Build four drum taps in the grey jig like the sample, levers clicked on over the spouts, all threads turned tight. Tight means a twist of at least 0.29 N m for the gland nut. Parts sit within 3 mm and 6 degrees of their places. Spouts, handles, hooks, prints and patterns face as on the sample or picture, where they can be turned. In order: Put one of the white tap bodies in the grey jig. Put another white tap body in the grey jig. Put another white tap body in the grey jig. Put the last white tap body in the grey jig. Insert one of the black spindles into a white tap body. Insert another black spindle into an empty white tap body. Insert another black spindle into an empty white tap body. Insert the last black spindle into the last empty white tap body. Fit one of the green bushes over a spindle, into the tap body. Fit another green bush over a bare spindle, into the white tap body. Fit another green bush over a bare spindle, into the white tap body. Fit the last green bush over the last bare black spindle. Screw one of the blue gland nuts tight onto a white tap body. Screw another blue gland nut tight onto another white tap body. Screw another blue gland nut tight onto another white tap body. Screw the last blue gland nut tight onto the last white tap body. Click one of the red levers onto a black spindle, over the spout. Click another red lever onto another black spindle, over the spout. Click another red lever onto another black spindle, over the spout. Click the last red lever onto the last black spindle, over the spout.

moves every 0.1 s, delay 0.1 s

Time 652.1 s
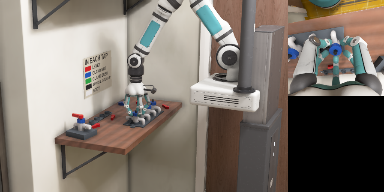C515 R487653752500600500402500482045t500469647i529490647m518524647r482524646l470491647e545507739

R501499500500447500500
R501499500500447500500
R502499500500447500500
R502499500500447500500
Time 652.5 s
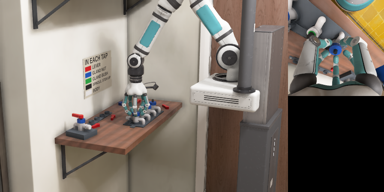C515 R487653751500600500444500417045t500469647i529490647m518524647r482524646l470491647e545507739

R501499501500447500500
R501499501500447500500
R501499500500447500500
R501499500500446500500
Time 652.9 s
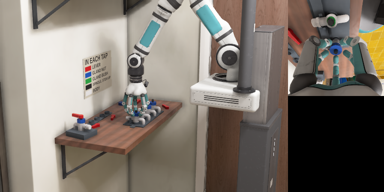C515 R487653752500600500519500402045t500469647i529490647m518524647r482524646l470491647e545507739

R501499500500446500500
R502499501500448500500
R502499501500451500500
R501499500500466500500
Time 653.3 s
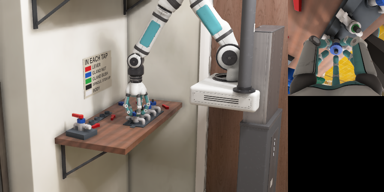C515 R488653752500600501583500444045t500469647i529490647m518524647r482524646l470491647e545507739

R501499500500486500500
R501499500500497500500
hold
Rt500501500m499499500l501500500
R501500501t500504500i496502500m497496500r502497500l504501500
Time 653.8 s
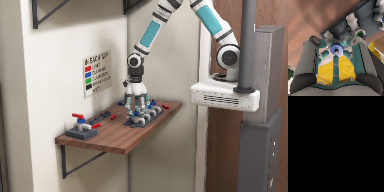C515 R487653751500600501593500464045t500469647i529490647m518524647r482524646l470491647e545507739

R501501501500499500500t500505500i495502500m497495500r503497500l505501500
Rt500505500m496495500r503496500l505501500
R501500500500501501500t500505500i495502500m496495500r503496500l505502500
R502499500500503501500t500505500i495502500m498497500r503496500l505502500
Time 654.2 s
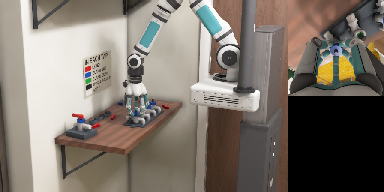C515 R487654752500600501593500464036t500474647i525492647m515520647r485521646l475492647e544508739

R502499500500506500500t500500499i495502500m500499499r503496500l505502500
R501499500500517500500t500502499i498500499m498497498r500499499l502500499
R501500501500532500500t500507497i492502496m493490495r504494496l508502496
R501500501500543500500t500512495i486505492m490486492r507489493l514504492
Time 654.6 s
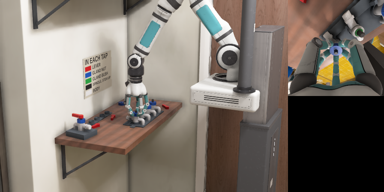C515 R487654751500600501585500447033t500475647i523492647m514520647r486520647l477493647e545507739

R501500501500549501500i486506492m490486492r508488493l515504492
R501500500500552501500t500512494i484506491m489484490r509487492l517504491
R502500500500552500500t500513494i483506491m487483489r511485491l519504490
R501500500500552500500
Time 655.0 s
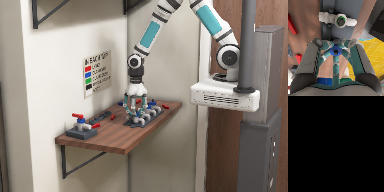C515 R487654751500600501528501404030t500477646i521493646m513518647r486519646l478494646e544508739

R501500501500552500500
R501500501500552501500m487484490
R501500501500552501500
R502500500500553500500
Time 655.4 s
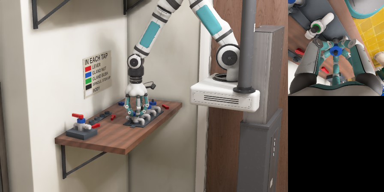C515 R487654751500600501453500412030t500477646i521493646m513518647r487518646l478494646e544508739

R502500501500553500500
R501500501500552500500
R501500501500552500500
R501500501500552501500
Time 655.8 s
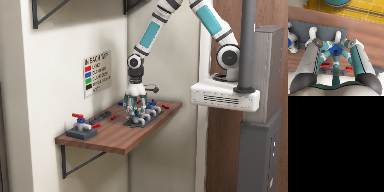C515 R487654751500600500404501471030t500477646i521493646m513518647r487518646l478494646e544508739

R502500500500552501500
R502500500500552500500
R501500501500552500500
R501500501500553500500
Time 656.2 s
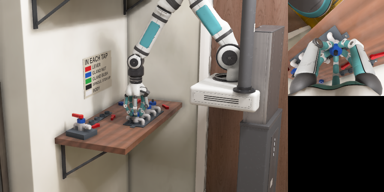C515 R487654751500600500411500546030t500477646i521493646m513518647r487518646l478494646e544508739

R502500501500553500500i484507492m487485490l520503490
R502500500500552501500
R502500500500552501500
R502500500500552500500
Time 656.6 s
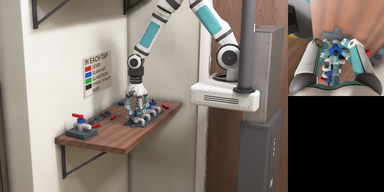C515 R487654751500600500469500595030t500477646i522493646m513519647r486518646l478493646e544508739

R501500501500552500500
R501500500500552500500
R501500500500552500500
R501500500500553500500
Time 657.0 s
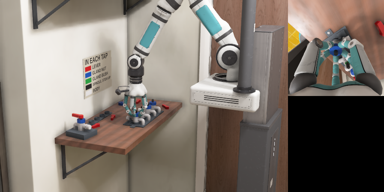C515 R487655751500600500545500589030t500477646i522494646m513519647r486518646l478493646e544508739

R501500500501553500500
R501500500501552500500
R501500501500549501500
R501500501500544501500
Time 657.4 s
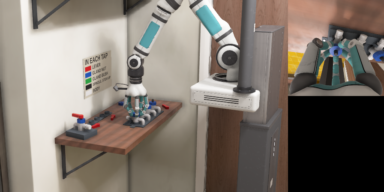C515 R487655751500600501595499532030t500477646i522494646m513519647r486518646l478493646e544508739

R501500500500532500500
R501500500500516500500
Ri483505491r512487491l519505490
hold
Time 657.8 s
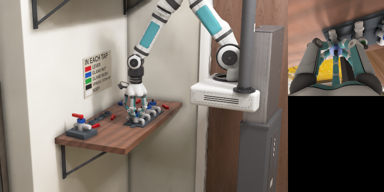C515 R487655751500600501600500494030t500477646i522494646m513519647r486518646l478493646e544508739

hold
R501499500500500500500t500507497i491503496m493491495r507492496l511503495
R501498500500501500500t500501500i499500500m499499500r501499500l501500500
Rt500499500i501500500m500501500r499500500l500499500
R501498501500498500500l500499500
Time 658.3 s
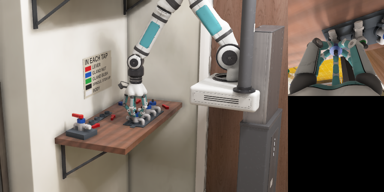C515 R487654751500600501600500493032t500476647i522493647m513520648r486519647l477493647e544508739

R501498501500489500500t500499499i501500499m500500499r500500499l500499499
R501498500500477500500m501501499r500501499l499500499
R501498500500463500500t500496499i504499499m503503499r498504499l496499499
R501499500499452500500t500494500i507498500m505506500r496506500l494498500
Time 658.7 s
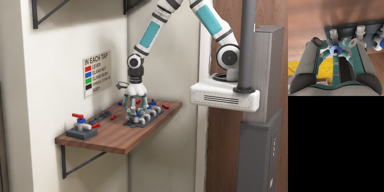C515 R487654751501600501599499517035t500474646i524493646m514521647r485520646l476492647e544508739

R501499501499448500500t500495500i506497500m504504500
R502499501500447500500i503498500r499503501l497499500
R502499500500447500500i500499500
R501499500500447500500t500501500
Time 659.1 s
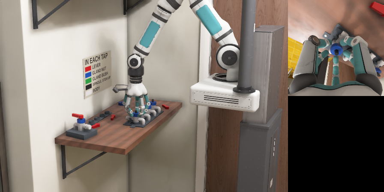C515 R488654751500600501559499581046t500469646i530490646m518525647r482525646l471490646e544508739

R501499501500447500500
R501499501500447500500
R501499500499447500500
R501499500499446500500
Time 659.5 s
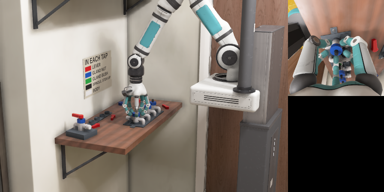C515 R487654751500600501484499599046t500470646i529490646m518525647r482525647l471490646e544507739

R501499501500446500500
R501499501500447500500
R501499500500447500500
R501500500500447500500
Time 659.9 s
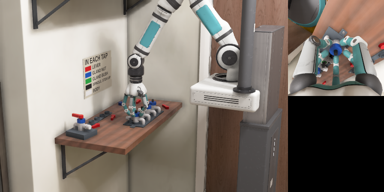C515 R487654752500600500418500557046t500470646i529490646m518525647r482525647l471490646e545508739

R502499500500447500500
R501499500500447500500
R501499501500447500500
R501499501500447500500
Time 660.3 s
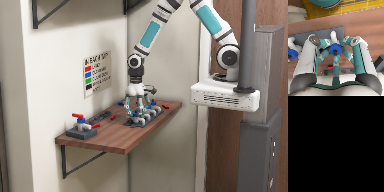C515 R487654751500600500402500482046t500470646i529490646m518525647r482525647l471490646e545507739

R502499500500447500500
R501499500500447500500
R501499500500447500500
R501499501500447500500
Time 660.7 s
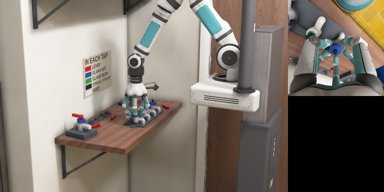C515 R487654751500600500444500417046t500470646i529490646m518525647r482525647l471490646e544508739

R502499500500447500500
R501499500500447500500
R501499500500446500500
R501500501500446500500
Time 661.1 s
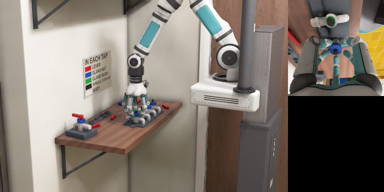C515 R487654751500600500519500402046t500470646i529490646m518525647r482525647l471490646e544508739

R501500501500447500500
R501499500500449500500
R502499500500451500500
R502499500500466500500
